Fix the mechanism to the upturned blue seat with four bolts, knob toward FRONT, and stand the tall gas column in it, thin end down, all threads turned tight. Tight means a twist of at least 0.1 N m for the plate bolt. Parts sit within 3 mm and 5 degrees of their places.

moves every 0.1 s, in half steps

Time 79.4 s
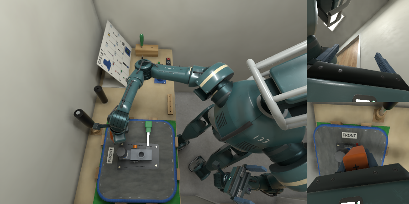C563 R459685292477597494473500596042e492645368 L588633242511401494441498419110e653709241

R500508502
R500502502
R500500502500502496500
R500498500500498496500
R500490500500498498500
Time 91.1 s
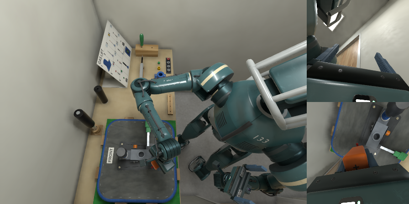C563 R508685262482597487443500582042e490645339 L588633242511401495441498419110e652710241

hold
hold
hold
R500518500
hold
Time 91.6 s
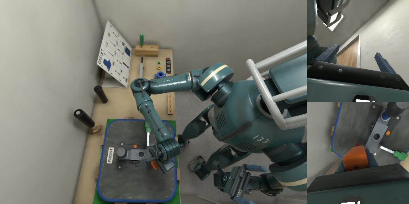C563 R508685262482597487443500582042e490645339 L588633242511401495441498419110e652710241

hold
hold
hold
R498516500
hold
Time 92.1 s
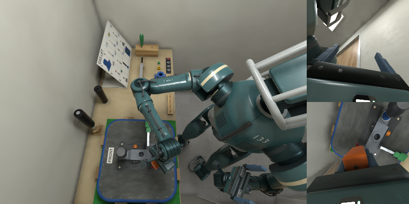C563 R508685262482597486441500581042e490645339 L588633242511401495441498419110e652710241

R498518500
hold
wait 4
R498508500
R498500500
R498498500500502500500
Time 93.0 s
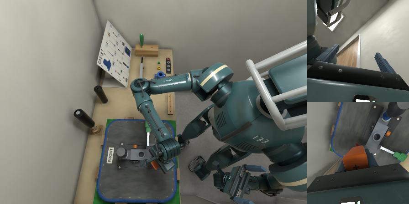C563 R508685262482597487441500581042e490645339 L587633242511401494441498419110e652710241

R498496500500498500500
R500486502
R501474506
R505462531500504502500
R506462561500506500500
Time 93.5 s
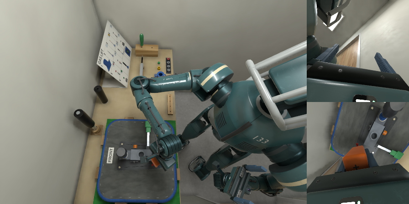C563 R508680266481597487442500582042e489643341 L587633242511401494441498419110e652710241

R503472593500504500500
R499488608
R501504591e511494592
R500512558
R501510528502500500500
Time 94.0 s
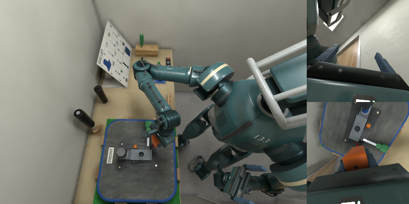C563 R508679287482597487443500582042e491641362 L587633242511401495441498419110e653708241

hold
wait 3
R500500500
hold
hold
hold
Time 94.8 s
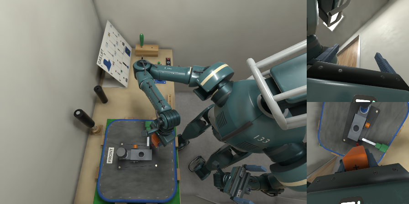C563 R508679288481597487443500582042e491642364 L587633242511401494441498419110e653709241

R500510498
R500520498
R500524498
R502522500
R502520500
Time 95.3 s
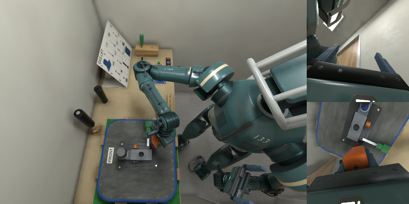C563 R508684287481597487443500582042e491644364 L587633242511401494441498419110e653709241

R500520500
R498522500
R498522500
hold
hold
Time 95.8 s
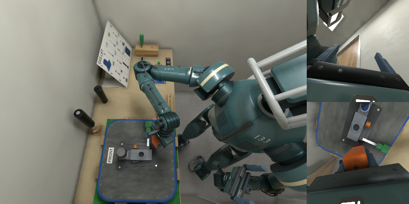C563 R508684287481597487443500582042e491644364 L588633242511401495441498419110e653708241

R498522500
hold
R498522500
hold
hold
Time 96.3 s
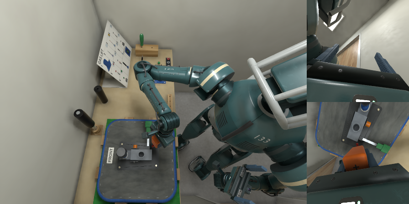C563 R508684287481597487443500582042e491644364 L588633242511401495441498419110e653708241

R498522500
hold
hold
hold
hold
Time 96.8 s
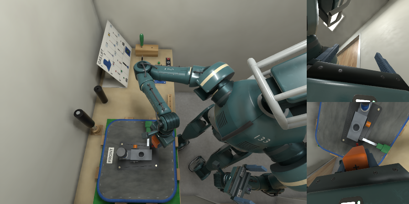C563 R508684287481597487443500582042e491644364 L588633242511401495441498419110e653709241

hold
R498520500
hold
R498520500
hold
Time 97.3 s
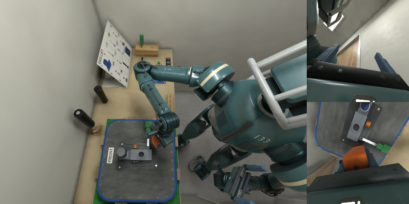C563 R508685287481597487443500582042e491645364 L588633242511401495441498419110e653709241

hold
R498520500
hold
hold
hold
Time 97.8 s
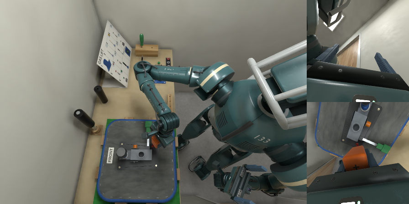C563 R508685287481597487443500582042e491645364 L588633242511401495441498419110e653709241

hold
hold
R498518500
hold
hold
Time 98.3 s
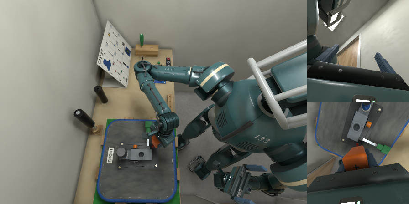C563 R508685287482597487441500581042e491645364 L588633242511401495441498419110e653708241

hold
R498518500
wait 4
R498508500
R498498500
R498496500500500500500
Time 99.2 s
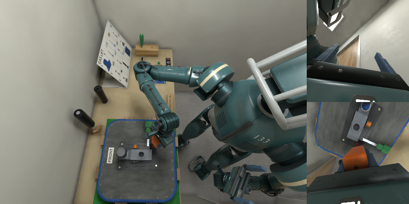C563 R508685287482597487442500581042e491645364 L587633242511401494441498419110e653709241

R500494500500496500500
R500486500
R500472502
R501450506500502500500
R502434516500508500500
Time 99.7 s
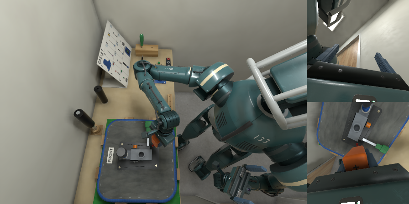C563 R508680288482597487441500581042e491642364 L587633242511401494441498419110e653709241

R491432551500522500500
R477444592500536500500
R463466629500550500500
R457488647500558500500
R455498652502560500500
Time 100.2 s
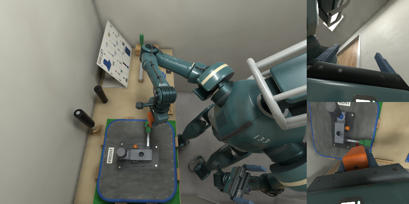C563 R501668313478597493472501596042e501636388 L587633242511401495441498419110e653709241

R455500652502560500500
R455500652502560500500e625482617
R455500652500560500500e629484595
R459498653500560500500e625486573
R465498653500560500500e617486554
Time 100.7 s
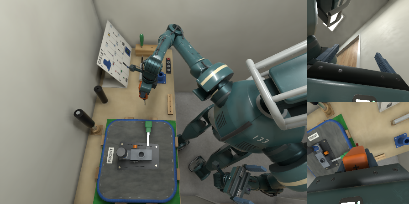C563 R490668352479598505526501597042e533631417 L587633242511401495441498419110e652709241

R475500656502560500500e607492539
R483502657502560500500
R491502654502554500500
R499504649502546500500
R508504643502542502500e574498507
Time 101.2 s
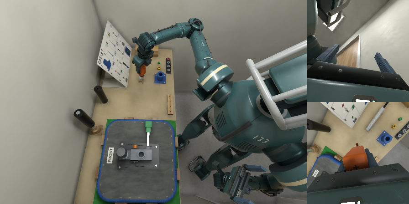C563 R486669392484598515569500573042e559629423 L587633242511401495441498419110e652709241

R516504642502540502500
R522506641500540500500
R528506641502540500500
R532506640502540500500
R535506638502538500500e524504498
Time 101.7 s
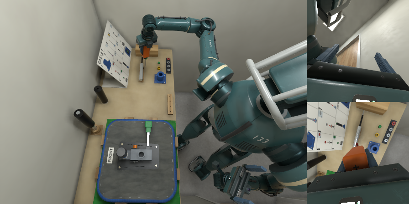C563 R492671429490598520590501543042e573628424 L587633242511401495441498419110e653709241

R535506638500538500500
R533508638500538500500
R532506640502540500500
R530508640502538500500
R525510635502530500500
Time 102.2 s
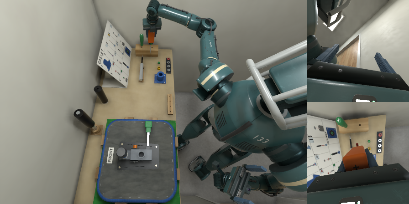C563 R502674465498598521600501509042e572628424 L587633242511401495441498419110e653709241

R515516630502520500500
R507520613502510498500
R499526590504504498500
R495530556
R495530528
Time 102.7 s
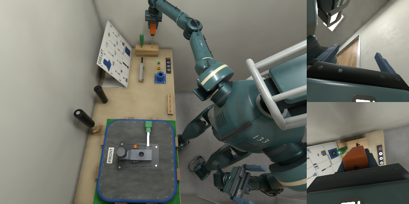C563 R504680491500598522600500499042e555631423 L587633242511401495441498419110e653709241

R495518508
hold
R498498498
hold
hold
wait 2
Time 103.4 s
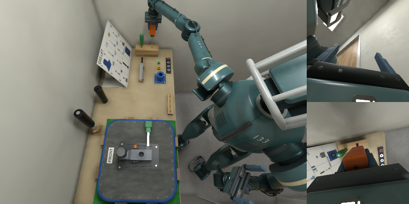C563 R504682492500597523600500499042e554632423 L587633242511401495441498419110e653709241

R500510498
R500524498
R502530500
R502526500
R500524500
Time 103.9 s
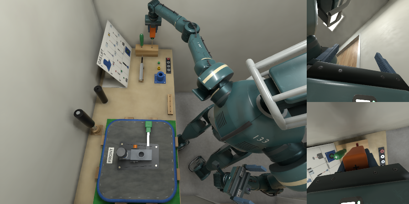C563 R504688492500597523600500499042e554635423 L587633242511401495441498419110e653709241

R500526498
R500536498
R500546498
R500548500498500500500
R500544500
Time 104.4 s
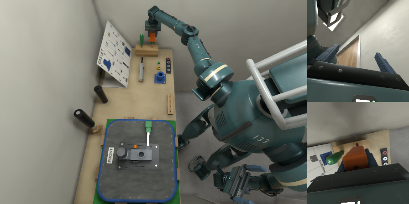C563 R504699492500597523600500500042e553640423 L587633242511401495441498419110e653709241

R500534498
R502524498
R502510498
hold
hold
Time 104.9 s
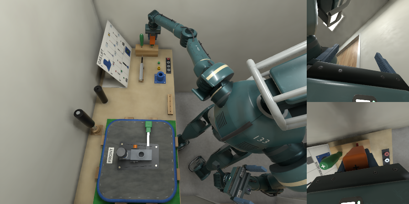C563 R504703492500597523600500500042e553643423 L587633242511401494441498419110e653709241

hold
R500506500498500500520
hold
hold
hold
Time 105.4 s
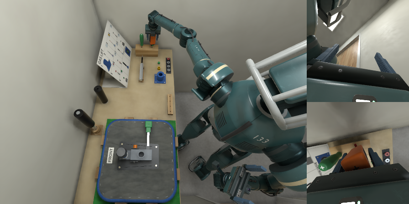C563 R504704492500597522600500500062e552643423 L587633242511401495441498419110e653709241

hold
hold
R500486482
R500470462
R500456442
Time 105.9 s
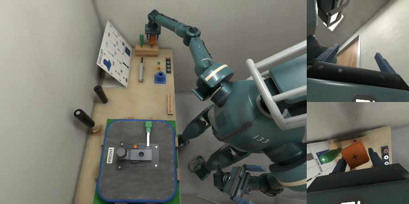C563 R504700487500597523600500500062e558641423 L587633242511401494441498419110e653709241

R495452427500498500518
R483454412498490500500
R472460399498480500500
R456468379498468498500
R443474364496458498500
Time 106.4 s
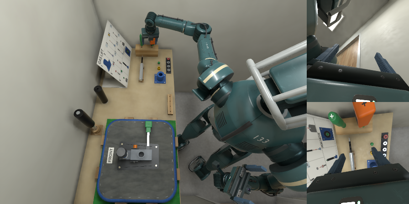C563 R497690461497597522599499517080e570636424 L587633242511401494441498419110e653709241

R436476357496454498500
R436476355496454498500
R436476355496454500500
R436478355496454500500e450500499
R436478357496454498500e434502496
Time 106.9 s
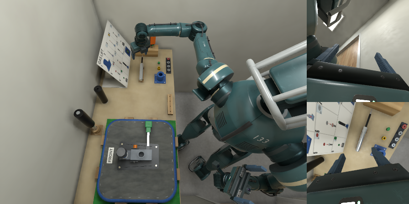C563 R480684424490598517583499555080e563633424 L587633242511401494441498419110e653709241

R436480357496454498500e422504492
R435484361496456498500e419504488
R435486367496456500500e410502479
R438492377498458500500
R439496383498462502500
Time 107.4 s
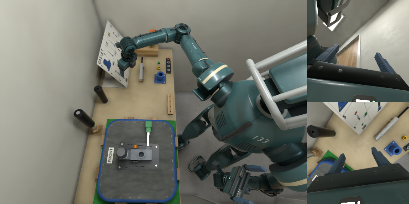C563 R464680389486598510556500583080e541634420 L587633242511401494441498419110e653709241

R439498387500464502500
R439500389500462502500
R437502389500462502500
R437502389500462502500
R437502389500464502500
